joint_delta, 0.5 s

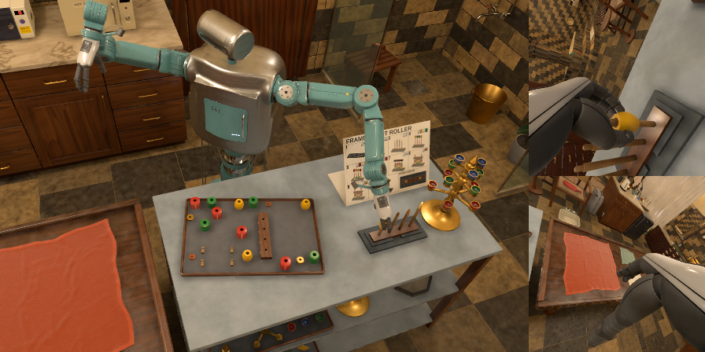R joints 123 58 -54 93 84 -115 31, 445 -363 1315, 0 0 -100, 100 0 0, 96, tips 15 -12 123, 21 106 124, 4 106 125. L joints 50 106 -73 88 62 -33 32, 327 747 922, -18 31 -93, -88 -48 1, 31, tips 16 -22 125, 23 -68 125, 6 -68 125. Torso joints 290. Base. Camera 1449 569 2281, -64 -18 -75, -35 94 7

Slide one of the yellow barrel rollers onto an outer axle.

L483433461521231420696485t500495499i500504500m500501500
